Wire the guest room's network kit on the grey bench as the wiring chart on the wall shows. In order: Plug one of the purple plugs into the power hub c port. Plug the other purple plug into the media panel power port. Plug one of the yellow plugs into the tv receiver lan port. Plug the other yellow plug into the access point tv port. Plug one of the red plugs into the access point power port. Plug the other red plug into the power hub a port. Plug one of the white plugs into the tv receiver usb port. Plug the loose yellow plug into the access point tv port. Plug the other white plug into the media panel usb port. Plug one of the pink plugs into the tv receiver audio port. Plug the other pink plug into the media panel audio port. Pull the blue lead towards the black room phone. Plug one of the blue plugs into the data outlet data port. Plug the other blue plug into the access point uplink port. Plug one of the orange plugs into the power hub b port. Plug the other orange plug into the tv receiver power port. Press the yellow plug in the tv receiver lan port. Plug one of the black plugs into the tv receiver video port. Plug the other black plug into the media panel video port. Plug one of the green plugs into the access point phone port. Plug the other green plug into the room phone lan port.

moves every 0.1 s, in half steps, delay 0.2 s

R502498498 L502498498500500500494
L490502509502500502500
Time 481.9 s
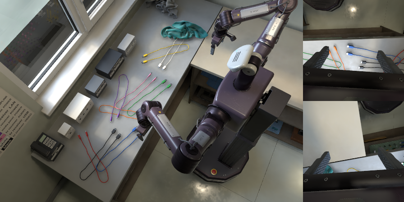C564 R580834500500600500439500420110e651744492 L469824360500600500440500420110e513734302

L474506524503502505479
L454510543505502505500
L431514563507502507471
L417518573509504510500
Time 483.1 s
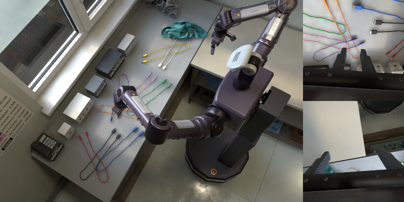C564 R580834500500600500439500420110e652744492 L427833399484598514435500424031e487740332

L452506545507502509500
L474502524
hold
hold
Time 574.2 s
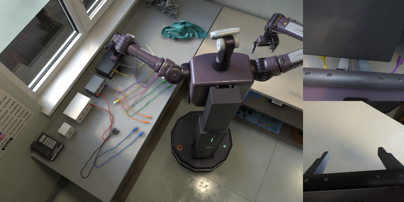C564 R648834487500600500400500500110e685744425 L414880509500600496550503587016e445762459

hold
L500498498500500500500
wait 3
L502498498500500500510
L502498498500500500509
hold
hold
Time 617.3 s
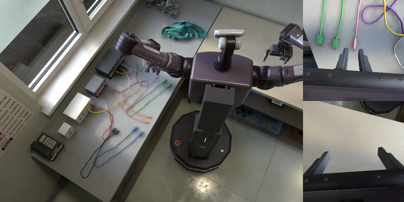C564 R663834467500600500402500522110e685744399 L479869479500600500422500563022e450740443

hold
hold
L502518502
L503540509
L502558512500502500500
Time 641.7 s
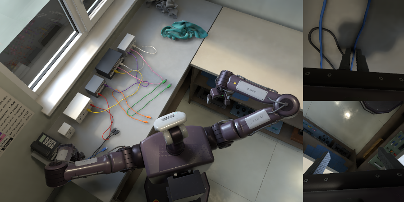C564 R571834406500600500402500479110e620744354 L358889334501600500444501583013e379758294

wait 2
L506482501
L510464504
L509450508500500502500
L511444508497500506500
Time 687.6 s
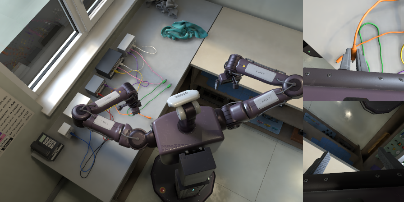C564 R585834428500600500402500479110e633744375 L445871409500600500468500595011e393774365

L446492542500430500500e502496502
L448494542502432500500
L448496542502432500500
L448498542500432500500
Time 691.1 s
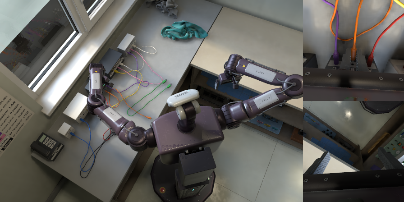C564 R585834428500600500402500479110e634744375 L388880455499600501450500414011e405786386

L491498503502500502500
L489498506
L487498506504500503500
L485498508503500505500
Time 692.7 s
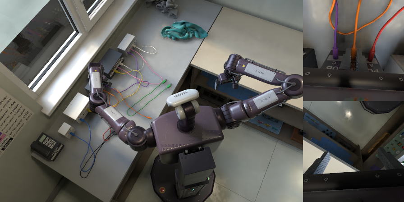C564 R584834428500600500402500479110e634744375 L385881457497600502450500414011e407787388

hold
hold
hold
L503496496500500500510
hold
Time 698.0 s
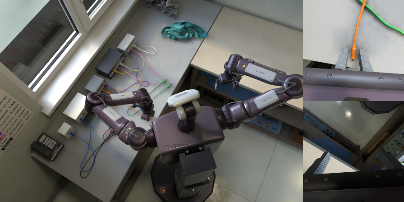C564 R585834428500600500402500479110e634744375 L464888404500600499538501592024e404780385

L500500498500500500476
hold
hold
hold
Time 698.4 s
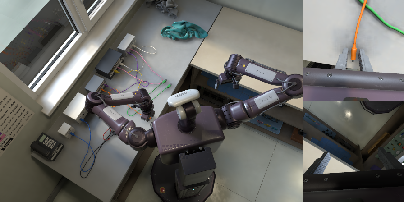C564 R585834428500600500402500479110e634743375 L464889404500600499538501592024e405780385

hold
hold
hold
hold
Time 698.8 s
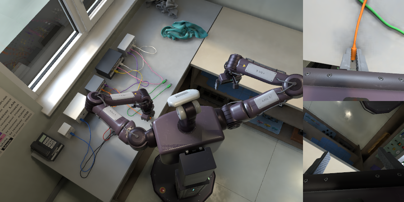C564 R585834428500600500402500479110e634743375 L464889404500600499538501592011e405780385

hold
hold
L496500497
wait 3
L498478500
L496452499502496500500
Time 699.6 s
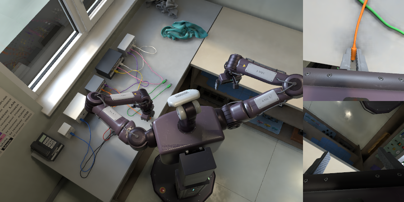C564 R585834428500600500402500479110e634743375 L464889404500600499538501592011e404780385

L481434505502482500500
L464428512500466500500e476460460
L450442518498452500500
L441462523498442500500
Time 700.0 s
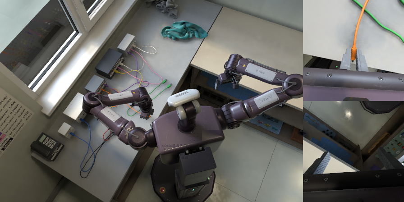C564 R585834428500600500402500479110e634743375 L462880405500600500533500595011e402776381

L433472525500434500500
L429476525500432500500
L429480527500432500500e486494465
L429482527500430502500e490496474
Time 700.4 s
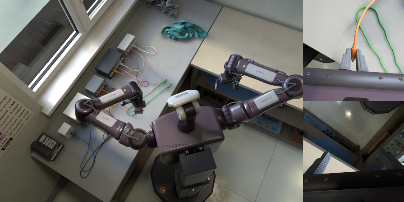C564 R585834428500600500402500479110e633744375 L450870410500600500490500599011e395772370

L431486525500430502500e490502476
L431492525500430500500
L431494527502430500500
L431496525500432502500
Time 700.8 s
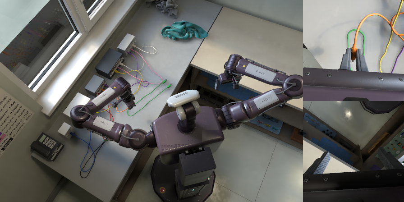C564 R585834428500600500402500479110e633744375 L436866416500600499445501584011e392772362

L436498522500438502500
L444500521500444500500
L459500515500458500500
L474498508502474502500
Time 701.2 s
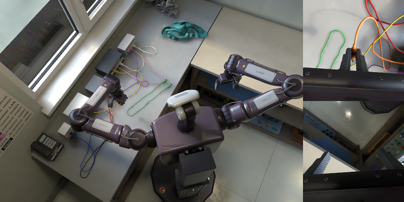C564 R585834428500600500402500479110e633744375 L419865423500600499408501539011e390774359

L489498502502488502500
L498498500
hold
hold
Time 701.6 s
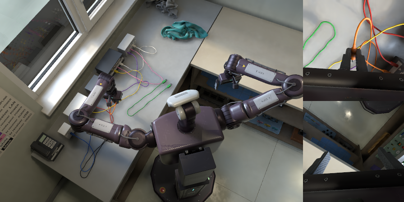C564 R585834428500600500402500479110e633744375 L413866425500600500402500517011e390774359

B501500500
B506495500
B515486500
B526477500
B534469499
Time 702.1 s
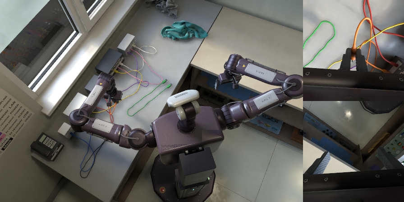C564 R585833429500600500402500479110e634744376 L413865426500600500402500518011e391774360

B540463499
B543461499
B543461499
B540464499
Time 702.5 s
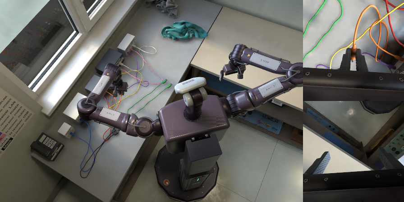C564 R593834443500600500402500479110e644744393 L421866440500600500402500518011e401774378

B534470500
B526477500
B516485500
hold
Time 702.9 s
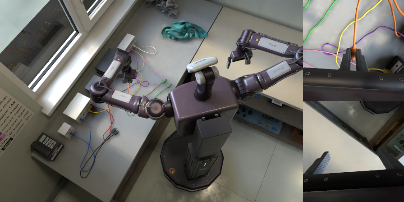C564 R606834465500600500402500480110e656744413 L434866463500600500402500518011e412774398

hold
hold
hold
hold
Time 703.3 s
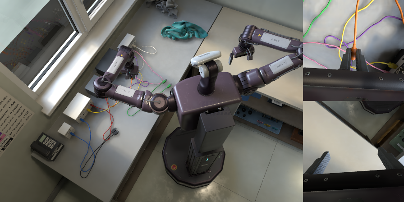C564 R610834471500600499402499480110e659744417 L439865470500600500402500518011e415774402

hold
hold
hold
hold
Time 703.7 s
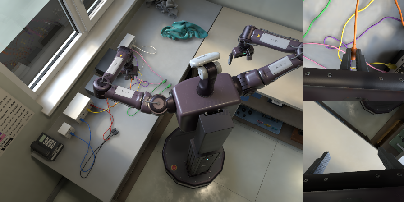C564 R610834471500600500402500480110e658744418 L438866469500600500402500518011e415774403

hold
hold
L493500503500490500500
L485502506500478500500
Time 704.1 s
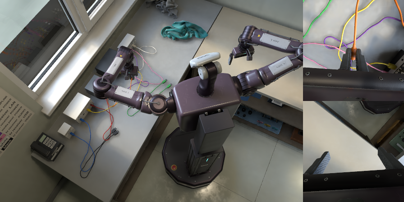C564 R610834471500600500402500480110e659744417 L438865469500600500402500518011e415774402

L472504508500462500500
L462506512500448500500
L455508515502438500500
L451508516502432500500
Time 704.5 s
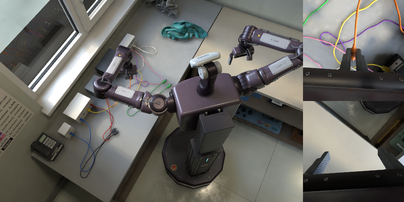C564 R610834471500600500402500480110e658744417 L434866470500600500400500501011e415775403

L448510518502430500500e504504513
L450512520502432500500
L450514520502432502500
L448520518502436502500
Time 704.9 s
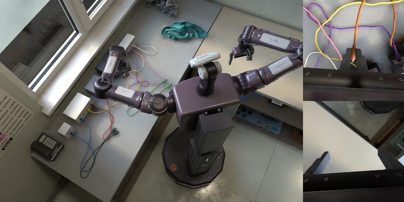C564 R610834471500600500402500480110e659744417 L425868474500600500409500458011e416777404

L448530520502450502500
L452538520502466502500
L464536518502484500500
L476528512
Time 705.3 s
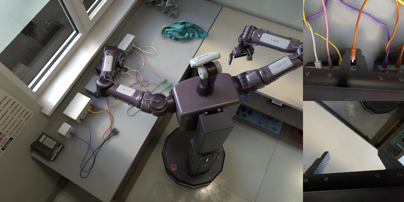C564 R610834471500600500402500480110e659744417 L412874480499600501444500417011e417780409

L489514504
L498504500
hold
hold
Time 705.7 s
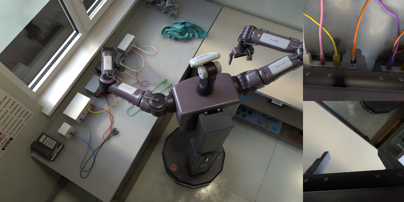C564 R610834471500600500402500480110e659744417 L406880483499600501450500414011e420784414

hold
hold
L502498498
L504496499
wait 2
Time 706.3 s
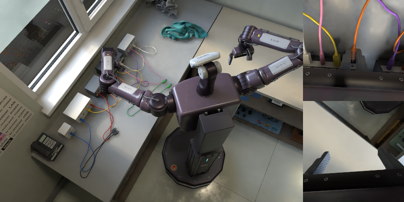C564 R610834471500600500402500480110e659744417 L406880483499600501450500414011e420784414

hold
L498498498
L494498501
L491500503
L491500503
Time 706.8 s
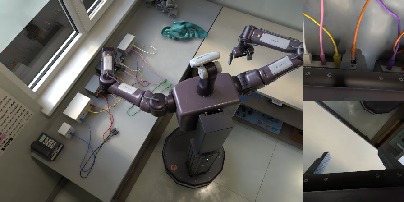C564 R610834471500600500402500480110e659744417 L406880483499600501449500414011e420784414

L491498503
L491498503500500502500
L491500503
L491500503502500502500
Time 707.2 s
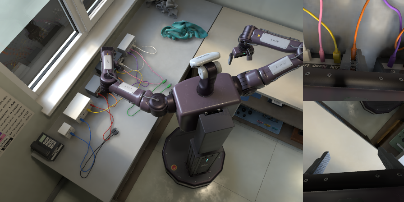C564 R610834471500600500402500480110e659744417 L404880484499600501450501414011e421784416

L489498504
L487500506502498502500
L485500508503498505500
L482500509
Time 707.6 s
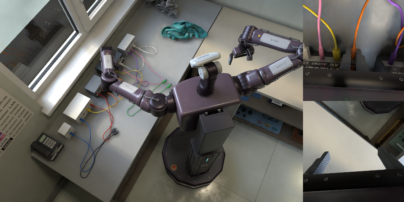C564 R610834471500600500402500480110e659744417 L403880485498600501449500414011e421784417

L485500508
L493498503502500502500
L500498498500500500500
L505498495
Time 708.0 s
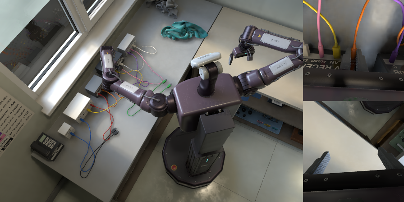C564 R610834471500600500402500480110e658744418 L401880486497600502450500413011e422785418

L507498493500500498500
hold
hold
hold
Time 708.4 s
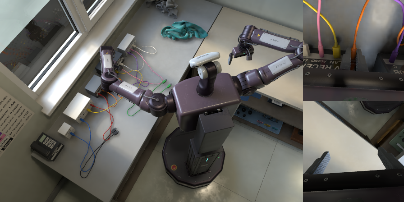C564 R610834471500600500402500480110e658744418 L401880486497600502450500413011e421784417

L503496496500500500500
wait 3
L502498498
hold
hold
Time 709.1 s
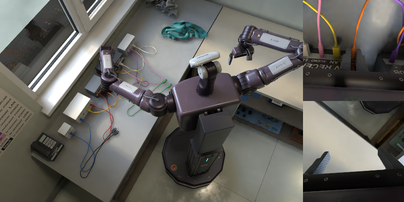C564 R610834471500600500402500480110e659744417 L401880486497600502450501413011e421784417

hold
hold
L503498496500500500510
hold
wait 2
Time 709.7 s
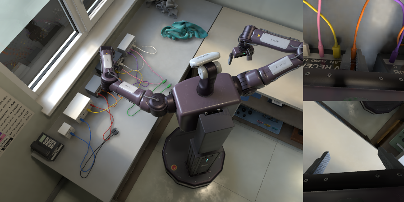C564 R610834471500600500402500480110e659744417 L401880486497600502450500413011e422784417

hold
L500498498
hold
hold
hold
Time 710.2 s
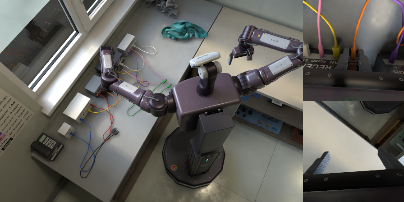C564 R610834471500600500402500480110e659744417 L401880486498600502450500413021e421784417

L505480495
L511464496
L513462508498500498500
L514470523498500498503
L520486536498500498500
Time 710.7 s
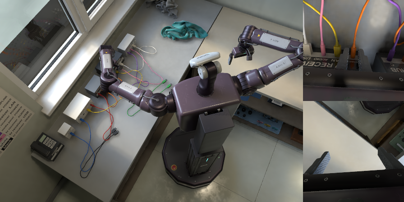C564 R610834471500600500402500480110e659744417 L402877485498600502450500413021e421783416

L520504538498500498500
L512520522498500498500
L503530505
L500528498
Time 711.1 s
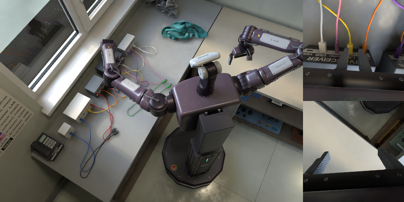C564 R610834471500600500402500480110e659744418 L406874492500600500450500413021e426783424

L501520496
L501510496
hold
hold
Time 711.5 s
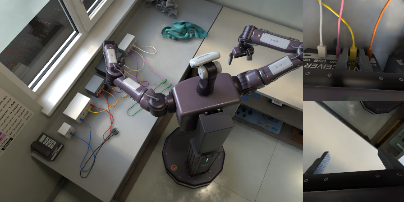C564 R610834471500600500402500480110e659744417 L406880493500600500450500413024e428786426

L500498498500500500476
hold
hold
hold
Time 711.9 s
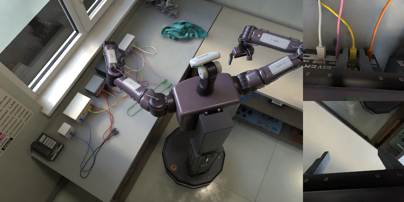C564 R610834471500600500402500480110e659744417 L406880493500600500450500413024e428786426

hold
hold
L502498498502500502500
L500498498503500505500
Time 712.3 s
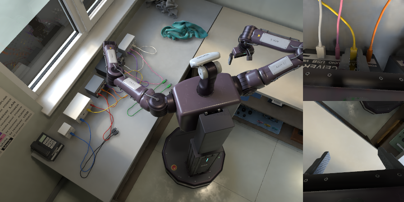C564 R610834471500600500402500480110e659744417 L406880493500600500450500413014e428786427

L498498500503502505500
L493498503503502505500
L489498504503500505500
L487498508
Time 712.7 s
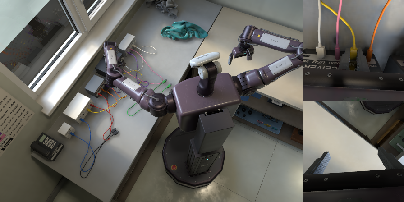C564 R610834471500600500402500480110e659744417 L406881493498600501450500414014e427786425

L491498505
L496496501502500502500
L500496498502500500500
L505496497500500498500
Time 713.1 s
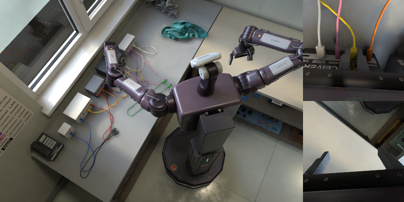C564 R610834471500600500402500480110e659744418 L406881493497600501450499414014e428787426

L507496495
hold
hold
L503496496500500500500
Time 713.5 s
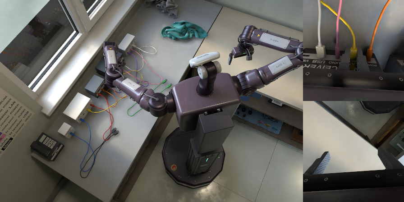C564 R609834471500600500402500480110e658744417 L406881493497600501450500414014e427786425

hold
hold
hold
hold
L503498496
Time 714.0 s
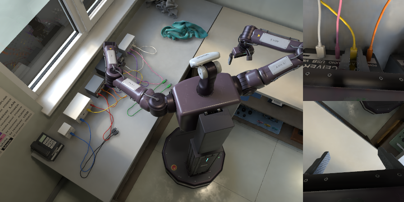C564 R610834471500600500402500480110e659744417 L406881493498600501450500414014e427786425

hold
hold
hold
L503498496500500500510
L503498496500500500509
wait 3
L500498498
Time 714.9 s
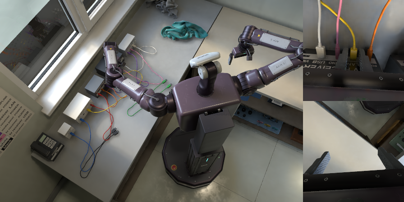C564 R610834471500600500402500480110e659744417 L406881493498600501450500414024e427786425

hold
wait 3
L505474495
L507450485500504500503
L505448446500524498500
